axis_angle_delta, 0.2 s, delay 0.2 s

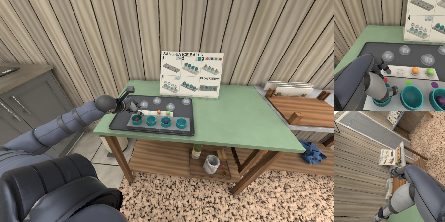R 420 -356 496, 89 45 7, 45 -85 -29, 96, tips 15 -12 123, 21 106 124, 4 106 125, -13 107 122, -28 104 102. L 458 443 81, 44 -36 -82, -63 -78 0, 20, tips 15 -23 124, 16 -72 125, 6 -44 70, -10 -41 62, -22 -40 56. Base. Head 34 41. Camera 120 47 515, 63 42 -65, 56 -83 0

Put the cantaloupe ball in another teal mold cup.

right position: 0.0 0.0 0.0; rotation: -0.05 -1.00 0.06 0.1; thumb: 0.0 0.0 0.0; index: 0.0 0.0 0.0; ring: 0.0 0.0 0.0
left position: 6.7 -2.5 0.0; rotation: -0.01 -0.06 -1.00 7.8; gripper: 2.0; thumb: 0.0 0.1 0.0; index: 0.0 0.0 0.1; middle: 0.0 0.0 0.3; ring: 0.0 0.0 0.3; little: 0.0 0.0 0.2
base: 0.0 0.0 0.0
